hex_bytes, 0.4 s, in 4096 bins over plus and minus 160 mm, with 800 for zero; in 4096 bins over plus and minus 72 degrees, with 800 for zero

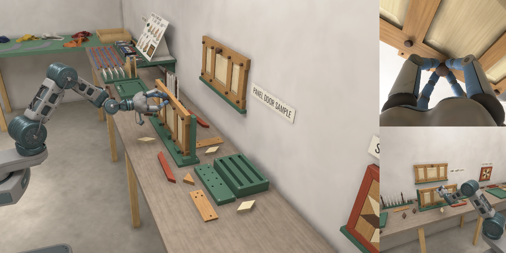R -119 650 1443, 93 -1 37, -36 -23 90, 25, tips 0 -23 156, 22 0 156, 0 21 157, -23 0 157. Base. Camera 888, 1 49 87, 100 -2 0

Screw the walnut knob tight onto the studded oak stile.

7F98008007FF807D19EF2800800800800800800800800800800800800800800800
